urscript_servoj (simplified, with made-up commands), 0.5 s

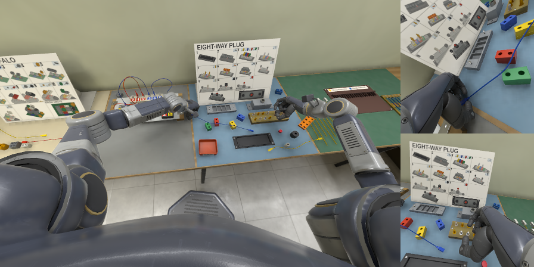R joints 73 58 -80 80 83 -54 4, 549 -311 130, 0 50 -87, 100 0 0, 12, tips 17 28 107, 17 67 108, 7 43 74, -10 40 67, -21 39 59. L joints 32 61 -100 67 53 -35 20, 590 93 1, 0 0 -100, -87 49 0, 8, tips 17 -30 106, 18 -64 108, 6 -44 74, -10 -40 66, -21 -39 59. Torso joints 583. Base. Camera 100 5 665, 49 5 -87, 9 -100 0
right: servoj([1.2740, 1.0058, -1.3919, 1.3882, 1.4538, -0.9471, 0.0771])
right: rq_move(223)
right: set_thumb([0.017, 0.028, 0.107])
right: set_index([0.017, 0.067, 0.108])
right: set_middle([0.007, 0.043, 0.074])
right: set_ring([-0.010, 0.040, 0.067])
right: set_little([-0.021, 0.039, 0.059])
left: servoj([0.5583, 1.0649, -1.7368, 1.1683, 0.9315, -0.6161, 0.3486])
left: rq_move(233)
left: set_thumb([0.017, -0.030, 0.106])
left: set_index([0.018, -0.064, 0.108])
left: set_middle([0.006, -0.044, 0.074])
left: set_ring([-0.010, -0.040, 0.066])
left: set_little([-0.021, -0.039, 0.059])
set_torso([0.583])
set_base([0.000, 0.000, 0.0000])

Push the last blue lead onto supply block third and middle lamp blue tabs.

right: rq_move(222)
right: set_thumb([0.017, 0.027, 0.107])
right: set_index([0.017, 0.066, 0.108])
right: set_ring([-0.011, 0.040, 0.066])
left: servoj([0.5577, 1.0620, -1.7368, 1.1651, 0.9300, -0.6135, 0.3469])
left: rq_move(252)
left: set_thumb([0.017, -0.035, 0.106])
left: set_index([0.019, -0.059, 0.108])
left: set_little([-0.021, -0.039, 0.060])
set_base([0.000, 0.000, -0.0003])
